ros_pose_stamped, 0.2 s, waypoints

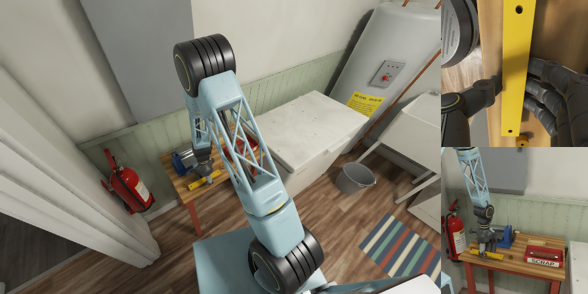R 562 127 28, 0 0 -100, 95 31 0, 26, tips 0 -27 175, 30 23 178, 0 23 178, -30 22 178. Camera 16 183 916, 64 -18 -75, -27 -96 0
pose: {position: {x: 0.5620, y: 0.1266, z: 0.0280}, orientation: {x: 0.589, y: 0.808, z: 0.002, w: 0.001}}
gripper: {position: 0.0259}
thumb: {thumb_x: 0.0000, thumb_y: -0.0267, thumb_z: 0.1751}
index: {index_x: 0.0303, index_y: 0.0231, index_z: 0.1777}
middle: {middle_x: 0.0000, middle_y: 0.0225, middle_z: 0.1780}
ring: {ring_x: -0.0303, ring_y: 0.0221, ring_z: 0.1781}

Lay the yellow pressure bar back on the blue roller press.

pose: {position: {x: 0.5620, y: 0.1266, z: 0.0282}, orientation: {x: 0.589, y: 0.808, z: 0.002, w: 0.000}}
gripper: {position: 0.0108}
thumb: {thumb_x: 0.0000, thumb_y: 0.0001, thumb_z: 0.1637}
index: {index_x: 0.0303, index_y: 0.0082, index_z: 0.1727}
middle: {middle_x: 0.0000, middle_y: 0.0071, middle_z: 0.1732}
ring: {ring_x: -0.0303, ring_y: 0.0061, ring_z: 0.1721}
